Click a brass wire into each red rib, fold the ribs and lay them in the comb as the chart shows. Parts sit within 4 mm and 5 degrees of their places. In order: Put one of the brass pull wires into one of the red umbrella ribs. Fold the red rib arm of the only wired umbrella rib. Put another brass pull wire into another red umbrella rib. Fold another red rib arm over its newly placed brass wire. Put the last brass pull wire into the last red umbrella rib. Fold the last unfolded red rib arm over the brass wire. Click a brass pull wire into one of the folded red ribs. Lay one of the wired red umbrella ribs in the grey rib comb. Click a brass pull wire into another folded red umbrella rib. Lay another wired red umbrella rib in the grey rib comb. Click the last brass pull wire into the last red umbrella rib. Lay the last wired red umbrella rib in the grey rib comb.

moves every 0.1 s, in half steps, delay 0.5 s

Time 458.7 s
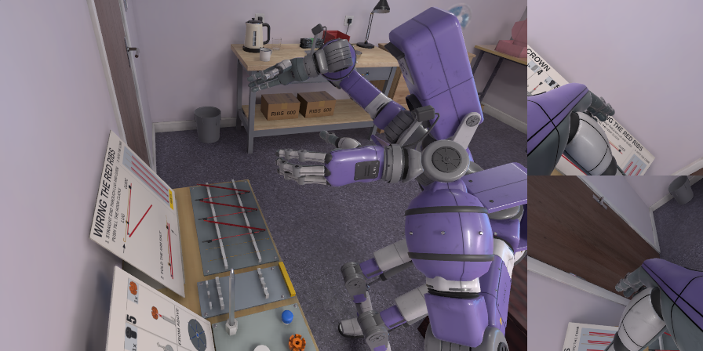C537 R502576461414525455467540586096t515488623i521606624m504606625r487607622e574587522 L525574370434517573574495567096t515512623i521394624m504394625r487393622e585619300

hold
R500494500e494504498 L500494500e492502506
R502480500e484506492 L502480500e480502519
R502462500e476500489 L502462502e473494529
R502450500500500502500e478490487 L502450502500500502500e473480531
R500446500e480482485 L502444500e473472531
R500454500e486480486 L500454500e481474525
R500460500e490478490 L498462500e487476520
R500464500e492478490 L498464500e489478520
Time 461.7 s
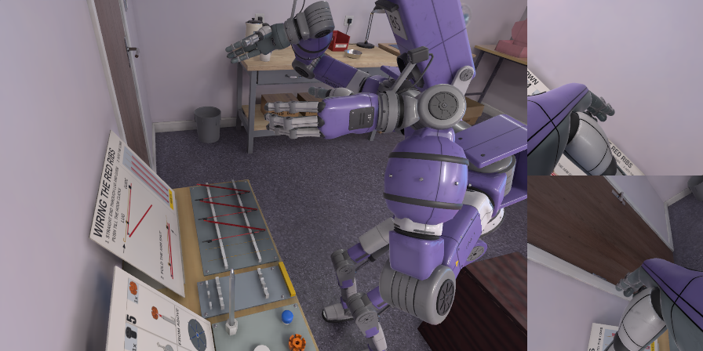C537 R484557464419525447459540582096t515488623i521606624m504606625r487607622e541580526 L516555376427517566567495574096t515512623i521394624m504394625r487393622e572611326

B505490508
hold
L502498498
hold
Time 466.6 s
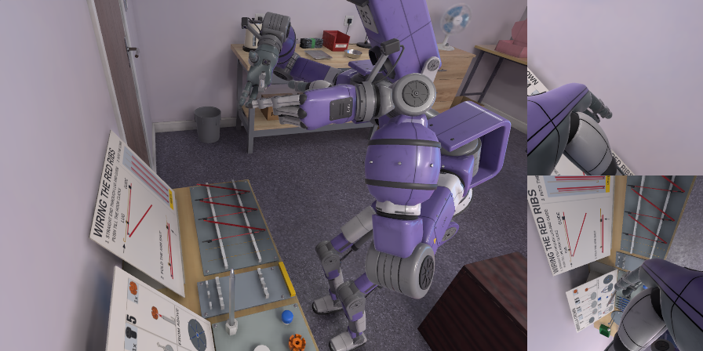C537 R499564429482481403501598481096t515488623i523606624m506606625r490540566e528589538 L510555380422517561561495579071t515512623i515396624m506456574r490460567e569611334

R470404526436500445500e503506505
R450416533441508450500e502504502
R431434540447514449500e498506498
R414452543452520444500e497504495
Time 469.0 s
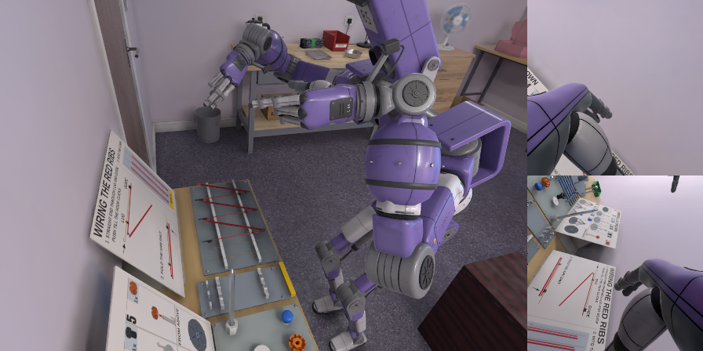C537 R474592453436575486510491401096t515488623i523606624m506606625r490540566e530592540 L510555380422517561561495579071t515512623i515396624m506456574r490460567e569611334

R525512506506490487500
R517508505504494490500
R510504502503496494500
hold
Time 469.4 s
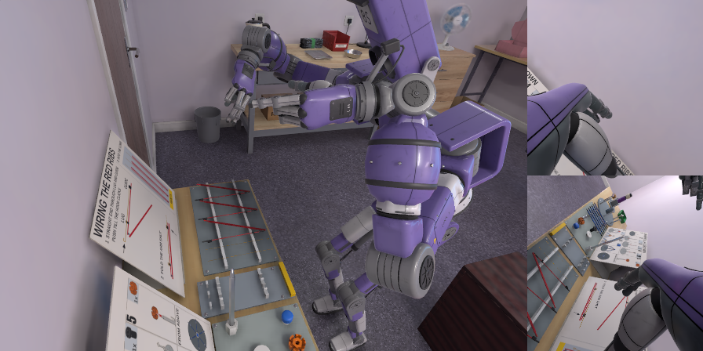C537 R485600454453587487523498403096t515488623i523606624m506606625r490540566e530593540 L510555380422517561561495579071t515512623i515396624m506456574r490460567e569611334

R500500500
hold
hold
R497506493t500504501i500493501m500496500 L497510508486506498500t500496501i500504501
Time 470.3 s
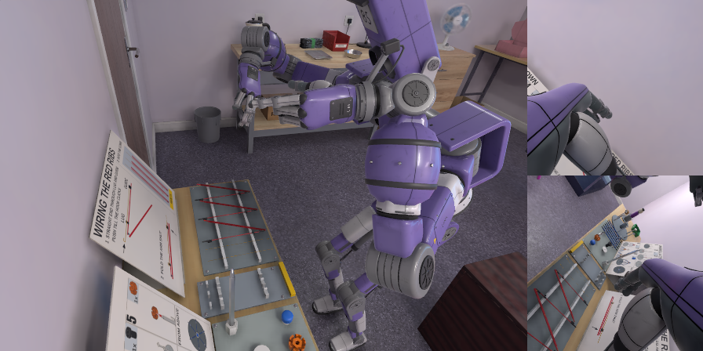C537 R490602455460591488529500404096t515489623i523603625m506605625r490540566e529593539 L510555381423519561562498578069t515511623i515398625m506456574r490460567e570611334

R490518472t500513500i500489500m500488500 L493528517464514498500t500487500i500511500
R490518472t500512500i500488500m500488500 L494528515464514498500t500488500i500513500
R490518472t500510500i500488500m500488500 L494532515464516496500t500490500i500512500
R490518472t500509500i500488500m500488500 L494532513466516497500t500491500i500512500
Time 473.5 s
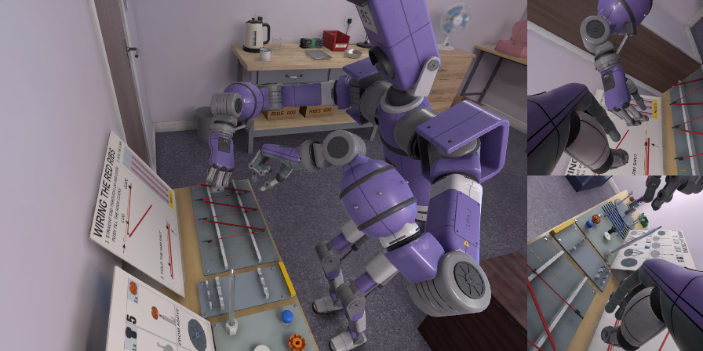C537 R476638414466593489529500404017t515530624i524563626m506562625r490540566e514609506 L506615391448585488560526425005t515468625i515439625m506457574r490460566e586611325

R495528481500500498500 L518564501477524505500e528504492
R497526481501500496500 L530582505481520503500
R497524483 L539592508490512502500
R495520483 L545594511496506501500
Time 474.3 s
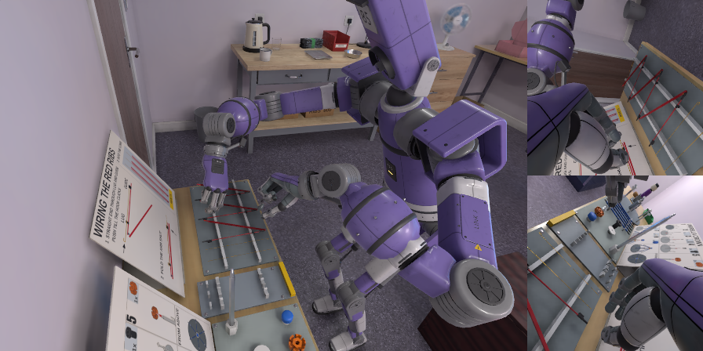C537 R473649406470595490529500404017t515530624i524563626m506562625r490540566e513613497 L512639390437575480530500405005t515468625i515439625m506457574r490460566e597614322

hold
L500500500
R500502498 L500506500
R497514493 L501530504497500504500
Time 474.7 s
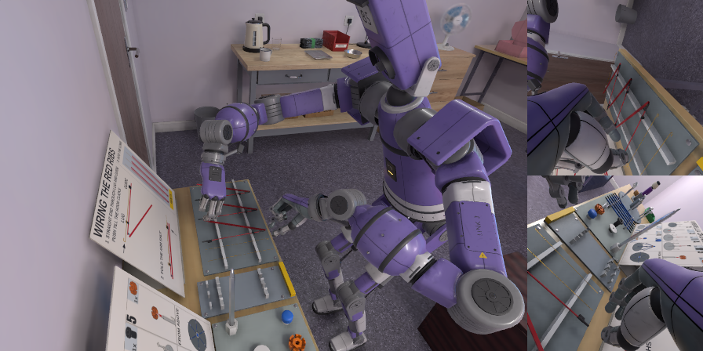C537 R473653404471595491529500404017t515530624i524563626m506562625r490540566e513614493 L520654392436574480530500404005t515468625i515439625m506457574r490460566e605620323

R494528487 L503556507497502506500
R489542482 L503566509499502508500
R487550478e504512472 L503562509499500508500
R489548478500502500500 L503550507
R491538482 L503538505497500504500
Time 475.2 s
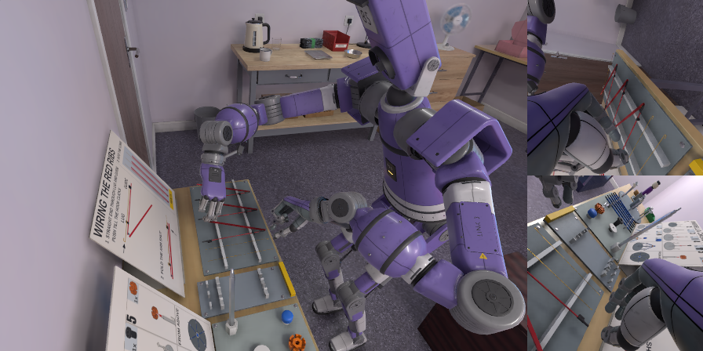C537 R472654403470595490529500404017t515530624i524563626m506562625r490540566e513615493 L520656393435574480530500404005t515468625i515439625m506457574r490460566e605621323

R493524491 L502522502
hold
R500500500
hold
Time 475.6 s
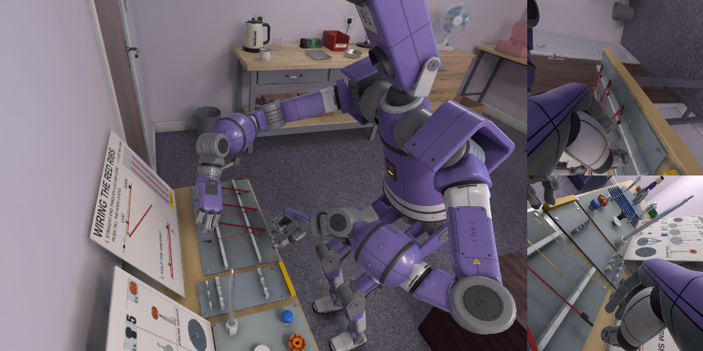C537 R470663399471595491529500404017t515530624i524563626m506562625r490540566e514617487 L520669394432571479529500404005t515468625i515439625m506457574r490460566e609628326

hold
hold
L497504504
L495510505
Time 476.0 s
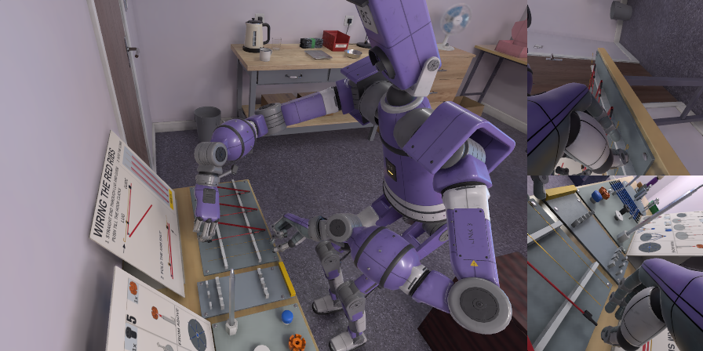C537 R469666398471595491529500404017t515530624i524563626m506562625r490540566e515619485 L520672394431570479529500404005t515468625i515439625m506457574r490460566e609629327

L495514505
L498512502
L500508500
L500506500
L500504498
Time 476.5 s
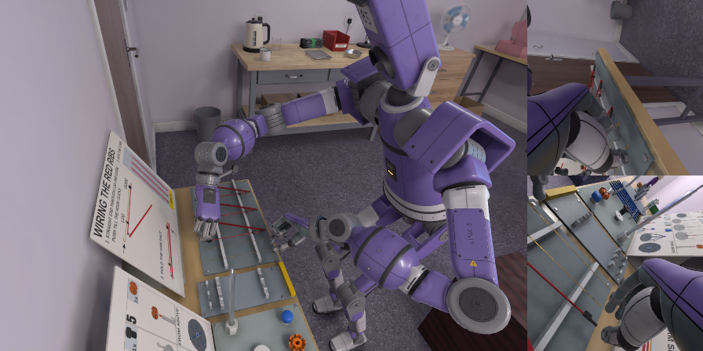C537 R469666398470595491529500404017t515530624i524563626m506562625r490540566e515619485 L520672395431570479529500404005t515468625i515439625m506457574r490460566e609630328

L501504494
hold
L501502496
hold
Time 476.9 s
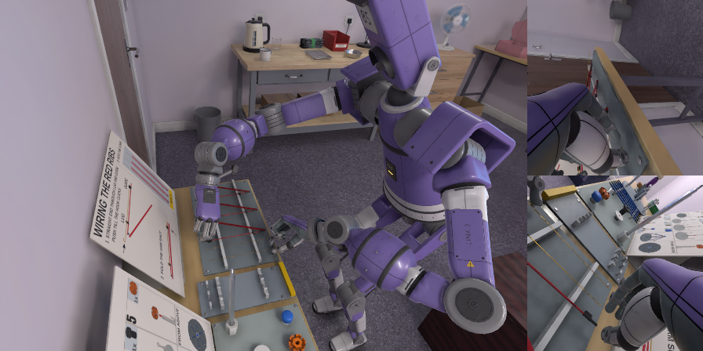C537 R469666398470595491529500404017t515530624i524563626m506562625r490540566e515619485 L520674395431570479529500404005t515468625i515439625m506457574r490460566e609631328

hold
hold
hold
hold
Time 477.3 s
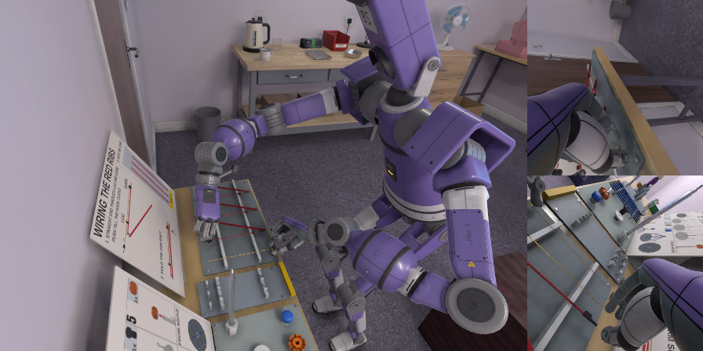C537 R469666398470595491529500404017t515530624i524563626m506562625r490540566e515619485 L520675394431570479529500404005t515468625i515439625m506457574r490460566e609631328

hold
hold
hold
hold
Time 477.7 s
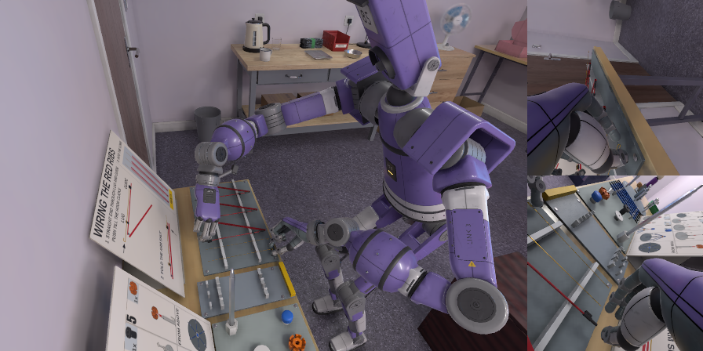C537 R469666398470595491529500404017t515530624i524563626m506562625r490540566e515619485 L520675394431570479529500404005t515468625i515439625m506457574r490460566e609631328

Lt500498500
Lt500494500i501504501
hold
Lt500494500i501505500
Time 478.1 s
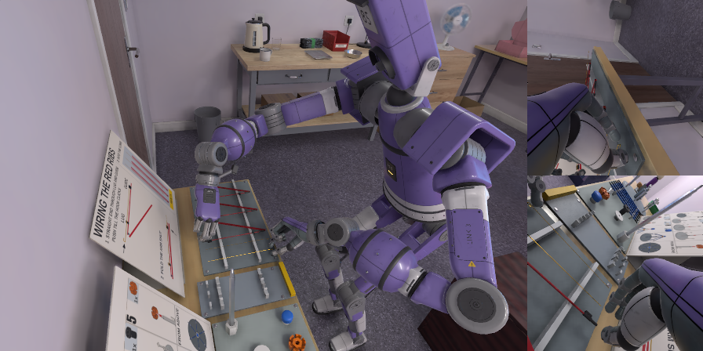C537 R469666398471595491529500404017t515530624i524563626m506562625r490540566e515619485 L520675394431570479529500404005t515468625i515439625m506457574r490460566e609631328

Lt500494500i501507500
Li500506500
Lt500496499i500503499
Lt500496498i500504498m500500498r500500499
Li500502499m500500497r500500498
Li500500499r500500497
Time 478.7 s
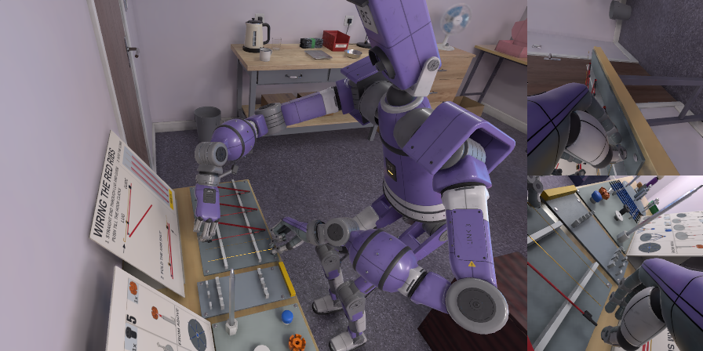C537 R469666398471595491529500404017t515530624i524563626m506562625r490540566e515619485 L520675394431570479529500404000t515461625i517444626m506457574r490460566e609631328

L502496500499500508500m500500498
L504490501495500517500
L504486501492500525500
L504484501492500527500
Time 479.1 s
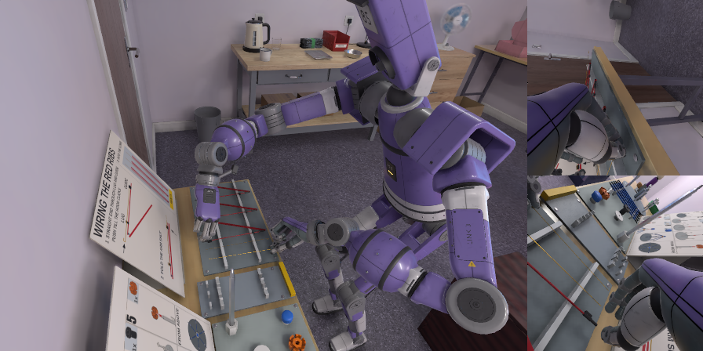C537 R469666398471595491529500404017t515530624i524563626m506562625r490540566e515619485 L520675394431570479529500404000t515460625i517449626m506457573r490460565e609631328

L502488502493500521500
L502494500
L500498500
hold
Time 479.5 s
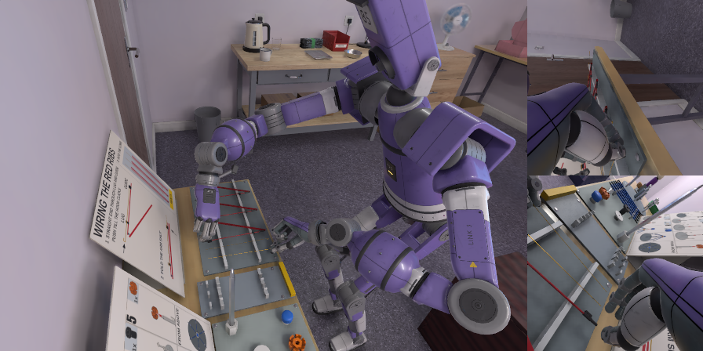C537 R469666398471595491529500404017t515530624i524563626m506562625r490540566e515619485 L520673394426563478529500404000t515461625i517449625m506456571r490460563e613633329

hold
L500500502
L501500516502498498500
L503498535503498494500
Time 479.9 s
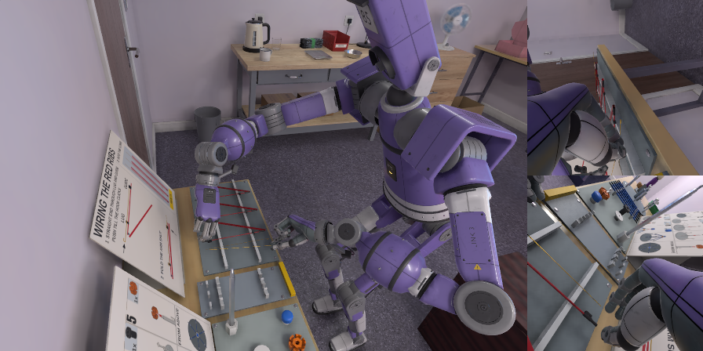C537 R469666398471595491529500404017t515530624i524563626m506562625r490540566e515619485 L520671394419553475529500404000t515461625i517449625m506457571r490460563e617635330

L506496556503496492500
L504494565504494490500
L505496561504494490500
L504500551501496492500
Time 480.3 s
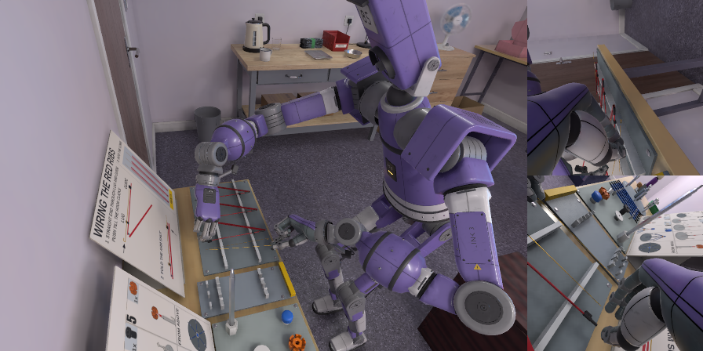C537 R469666398470595491529500404017t515530624i524563626m506562625r490540566e515619485 L520671395419554475530500404000t515461625i517449625m506457571r490460563e616636331

L504508537501498494500
L503512523501498496500
L500510510
hold
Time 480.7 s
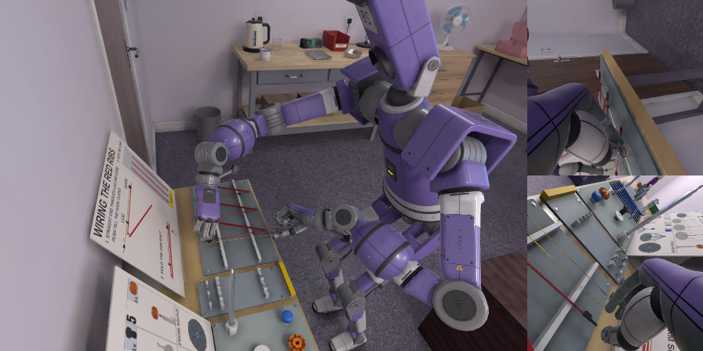C537 R469666398471595491529500404017t515530624i524563626m506562625r490540566e515619485 L521670407424559474533500406000t515461625i517449625m506457571r490460563e611645339

hold
hold
L498502500502500498500
L496504499503500496500
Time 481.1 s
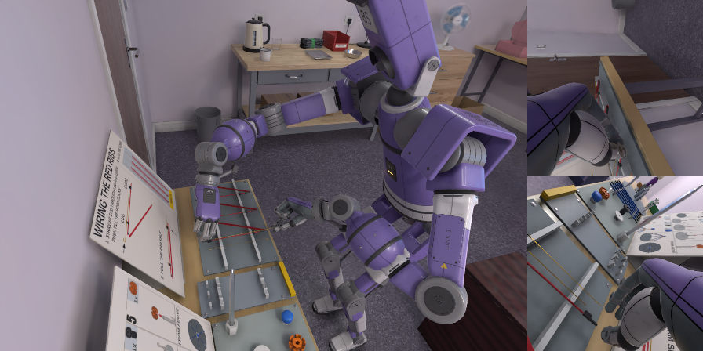C537 R469666398470595491529500404017t515530624i524563626m506562625r490540566e515619485 L522672413426562473534499406000t515461625i517449625m506457571r490460563e608649344

hold
hold
hold
L498500498
L494500497
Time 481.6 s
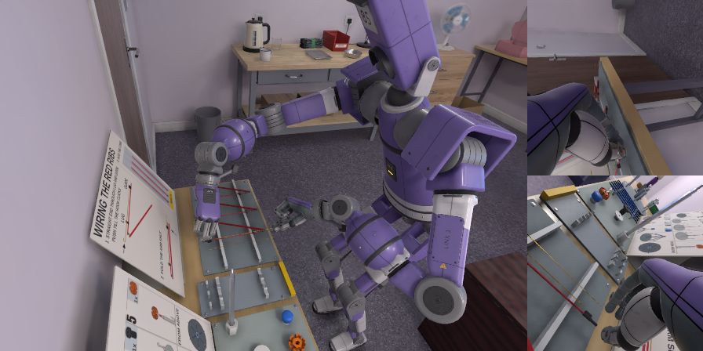C537 R469666398470595491529500404017t515530624i524563626m506562625r490540566e515619485 L522673413427563473534500406000t515461625i517449625m506457571r490460563e608649344

L494502497
L494502499
hold
hold
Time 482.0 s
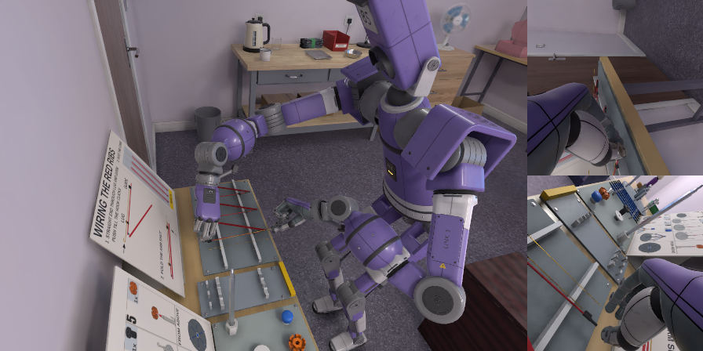C537 R469666398471595491529500404017t515530624i524563626m506562625r490540566e515619485 L522673413427563473534500406000t515461625i517449625m506457571r490460563e608649344

hold
L500498500
L502498502
Le495496495
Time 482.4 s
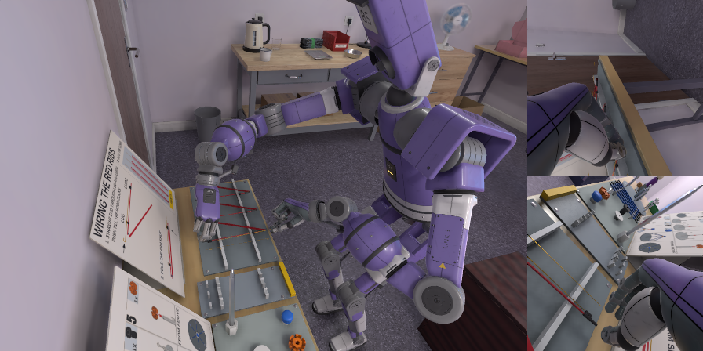C537 R469666398471595491529500404017t515530624i524563626m506562625r490540566e515619485 L520673412427563473534500406000t515460625i517449625m506457571r490460563e607649344

hold
hold
hold
hold
L500502500
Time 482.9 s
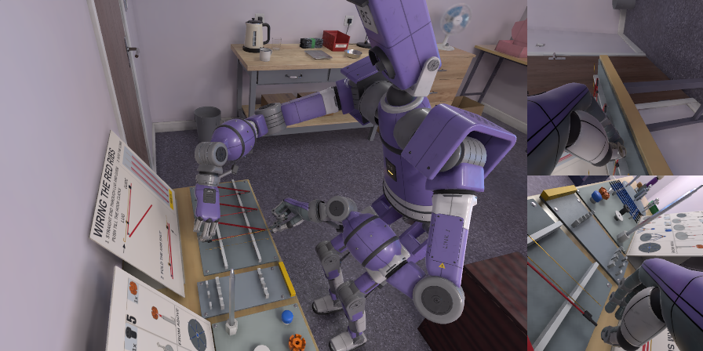C537 R469666398471595491529500404017t515530624i524563626m506562625r490540566e515619485 L521673413427563473534500406000t515460625i517449625m506457571r490460563e607648343

hold
hold
hold
hold
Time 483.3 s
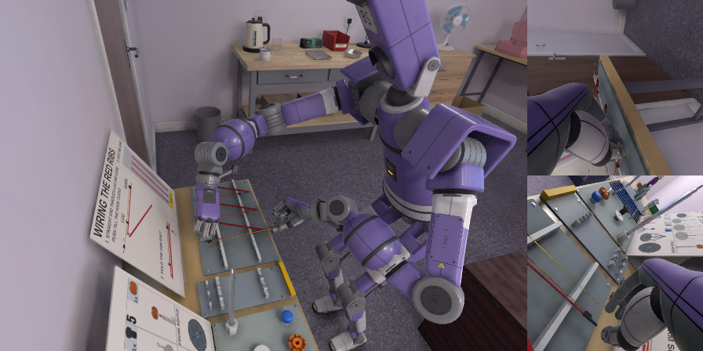C537 R469666398470595491529500404017t515530624i524563626m506562625r490540566e515619485 L521673413427563473534500406000t515460625i517449625m506457571r490460563e606648343

L502498502
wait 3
L498502498
hold
hold
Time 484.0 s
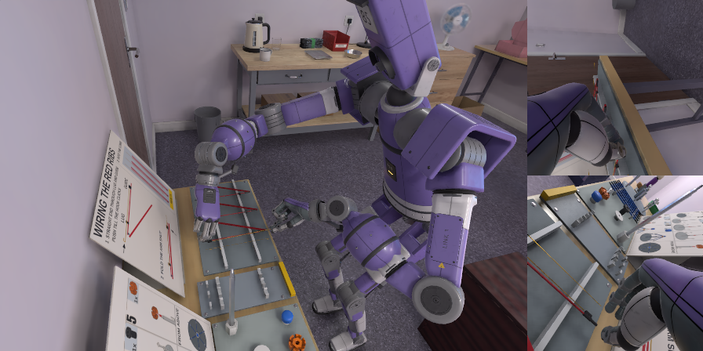C537 R469666398470595491529500404017t515530624i524563626m506562625r490540566e515619485 L521673413427563473534500406000t515460625i517449626m506457571r490460563e606648343

L498500500
hold
hold
hold
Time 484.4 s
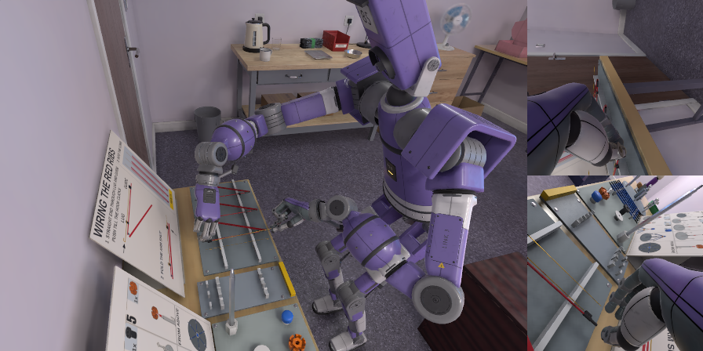C537 R469666398470595491529500404017t515530624i524563626m506562625r490540566e515619485 L521673413427563473534500406000t515460625i517449626m506457571r490460563e606648343

L500498500
L500496500
hold
hold
hold
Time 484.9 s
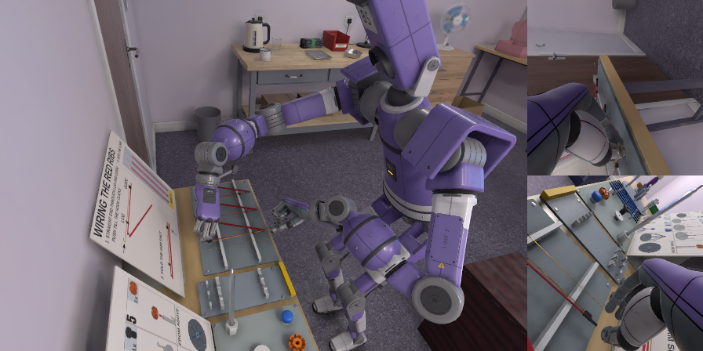C537 R469666398471595491529500404017t515530624i524563626m506562625r490540566e515619485 L520673413427563473534500406000t515460625i517449626m506457571r490460563e606648343

hold
L500502502
hold
hold
hold
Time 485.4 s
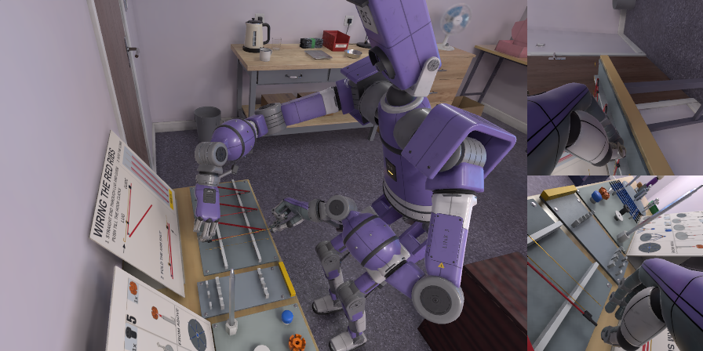C537 R469666398471595491529500404017t515530624i524563626m506562625r490540566e515619485 L520673413427563473534500406000t515460625i517448626m506457571r490460563e606648343

L494500499
L488500496
hold
L496500497
L498502498
L498504498
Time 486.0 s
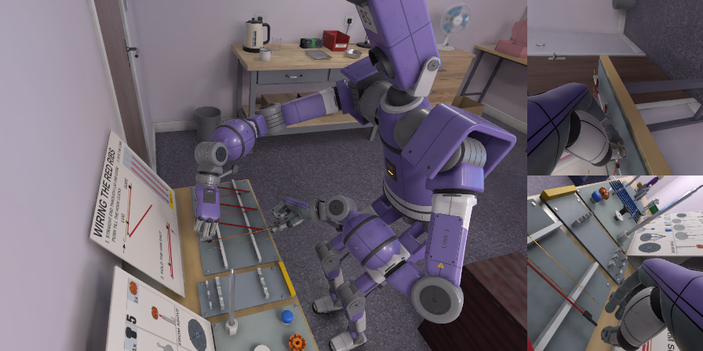C537 R469666398470595491529500404017t515530624i524563626m506562625r490540566e515619485 L520673413427563473534500406000t515460625i517448626m506457571r490460563e606648343

L500508498
L500510498
L500508498
hold
